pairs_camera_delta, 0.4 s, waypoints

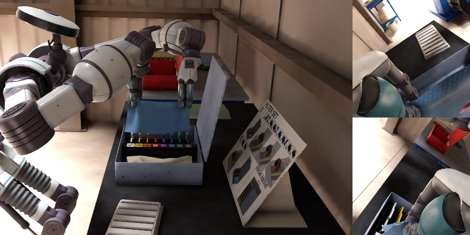R -153 -58 1463, -4 94 33, -4 -33 94, 0, tips 22 53 151, 25 71 155, 6 63 152. L 30 -51 1471, -5 94 34, -1 -34 94, 0, tips 23 -51 152, 33 -68 154, 6 -69 152. Base. Camera 1535, 3 -94 -34

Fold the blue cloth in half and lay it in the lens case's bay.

R: position x=+1 y=+21 z=-13 rotation rx=-0.5 ry=+0.2 rz=-0.6 thumb thumb_x=+3 thumb_y=+27 thumb_z=-12 index index_x=+4 index_y=-23 index_z=-9 middle middle_x=+1 middle_y=-4 middle_z=-2 | L: position x=+1 y=+21 z=-14 rotation rx=-0.3 ry=-0.1 rz=-0.7 thumb thumb_x=+2 thumb_y=-28 thumb_z=-13 index index_x=-4 index_y=+20 index_z=-9 middle middle_x=+0 middle_y=+5 middle_z=-2 | base forward=-1 left=+1 turn_left=+0.0
